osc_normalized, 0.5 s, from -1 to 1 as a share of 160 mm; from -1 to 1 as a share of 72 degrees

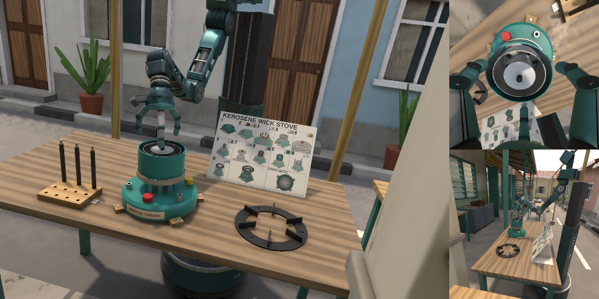R 505 249 253, -1 0 -100, -43 -90 0, 125, tips 0 -76 153, 59 34 153, -59 34 152. Base. Camera 997 1070 595, -65 -67 -36, -74 66 12

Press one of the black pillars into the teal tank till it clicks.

[0.190, -0.172, 0.010, 0.001, 0.000, -0.060, -0.14, 0.000, 0.095, 0.001, -0.099, -0.057, -0.001, 0.105, -0.061, -0.001, 0.000, 0.000, 0.000]
